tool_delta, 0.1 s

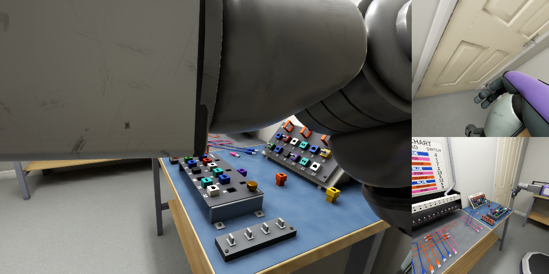R 199 197 87, 0 100 -1, 89 0 -46, 36, tips 15 22 122, 24 73 123, 6 74 123, -9 32 78, -19 33 70. Base. Camera 285, 0 29 96, 100 -2 0

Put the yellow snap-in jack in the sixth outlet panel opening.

R569485502500501474500t500500500i500501499m500500500r500500500l500500501 B500500500
